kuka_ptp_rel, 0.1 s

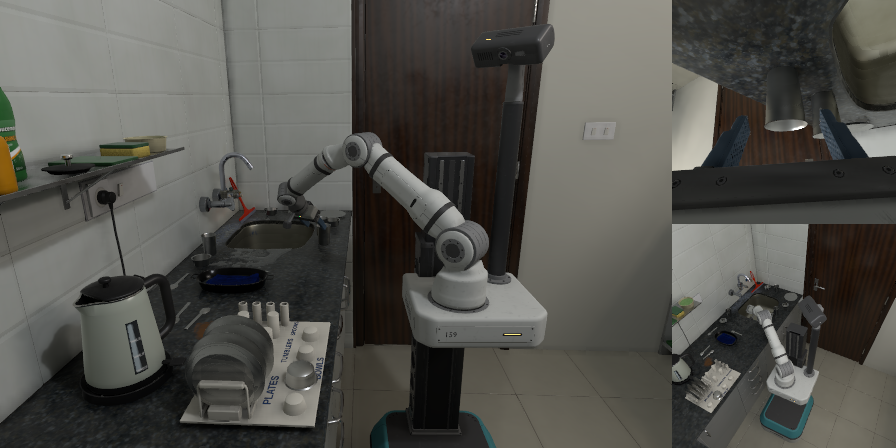R joints 127 49 75 -52 63 -67, -471 -435 936, -60 38 -71, -54 -84 0, 71. Torso joints 468. Base. Camera 1129 -304 1419, -96 -3 -29, -3 100 -2

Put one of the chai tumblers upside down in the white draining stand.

; hold
